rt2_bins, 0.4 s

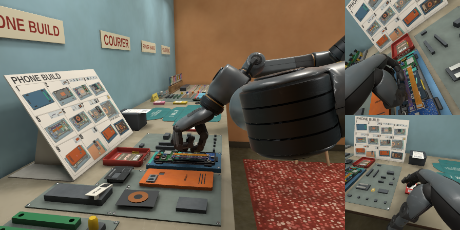R 456 -326 910, 4 52 -85, 100 -8 0, 96, tips 17 -13 122, 29 106 123, 6 107 125, -18 107 121. L 533 1 835, -1 0 -100, -97 -24 1, 0, tips 17 -36 107, 25 -57 109, 6 -44 75, -13 -40 66. Base. Camera 404 633 1083, 26 -94 -21, -97 -26 -3

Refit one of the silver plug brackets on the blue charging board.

0 128 128 128 128 128 128 0 128 128 128 128 128 128 128 128 128 128 128 128 128 120 135 128 129 104 195 128 141 128 129 114 128 128 128 128 128 128 128 128 128 128
